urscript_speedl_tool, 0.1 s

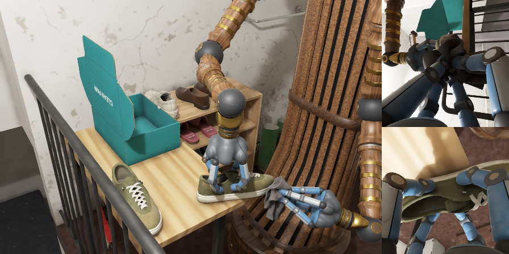R 115 711 860, 0 100 1, 75 1 -66, 54, tips 0 -39 177, 48 -8 177, 0 35 174, -37 9 177. L 310 758 858, -92 -23 32, 3 77 64, 19, tips 0 30 172, 15 12 185, 2 -8 183, -13 7 185. Base. Camera 777, 1 51 86, 100 -1 0

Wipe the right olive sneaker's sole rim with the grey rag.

speedl(in_tool([0.001, -0.031, -0.001, 0.01, 0.00, 0.58]), a=5) # right
rq_move(204) # right
set_thumb([0.000, 0.000, 0.000]) # right
set_index([0.000, 0.000, 0.000]) # right
set_middle([0.000, 0.000, 0.000]) # right
set_ring([0.000, 0.000, 0.000]) # right
speedl(in_tool([-0.022, -0.031, -0.026, 0.00, 0.00, 0.00]), a=5) # left
rq_move(250) # left
set_thumb([0.000, 0.000, 0.000]) # left
set_index([0.000, 0.000, 0.000]) # left
set_middle([0.000, 0.000, 0.000]) # left
set_ring([0.000, 0.000, 0.000]) # left
set_base([0.000, 0.000, 0.00])
